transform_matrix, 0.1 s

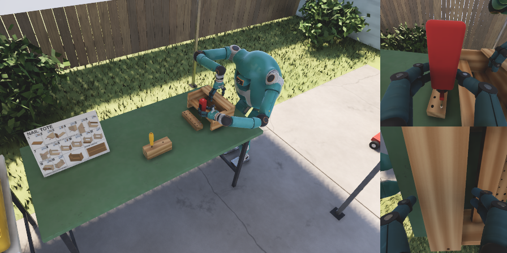R 404 7 164, 0 0 -100, 100 3 0, 108, tips 0 -63 146, 12 62 147, -12 62 147. L 612 108 192, 14 -97 -21, -99 -14 -1, 35, tips 0 26 144, 12 -26 146, -12 -26 146. Base. Camera 1506 1246 1359, -42 -60 -68, -84 53 5
right matrix: -0.033 0.999 0.001 0.404 0.999 0.033 -0.004 0.007 -0.004 0.001 -1.000 0.164; gripper: 0.108; thumb: 0.000 -0.063 0.146; index: 0.012 0.062 0.147; middle: -0.012 0.062 0.147
left matrix: 0.024 -0.990 0.142 0.612 -0.207 -0.143 -0.968 0.108 0.978 -0.006 -0.208 0.192; gripper: 0.035; thumb: 0.000 0.026 0.144; index: 0.012 -0.026 0.146; middle: -0.012 -0.026 0.146
base: 0.000 0.000 0.000

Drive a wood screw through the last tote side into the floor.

right matrix: -0.033 0.999 0.001 0.403 0.999 0.033 -0.004 0.007 -0.004 0.001 -1.000 0.164
left matrix: 0.024 -0.990 0.141 0.612 -0.206 -0.143 -0.968 0.107 0.978 -0.006 -0.208 0.189; gripper: 0.020; thumb: 0.000 -0.012 0.125; index: 0.012 0.007 0.132; middle: -0.012 0.007 0.133
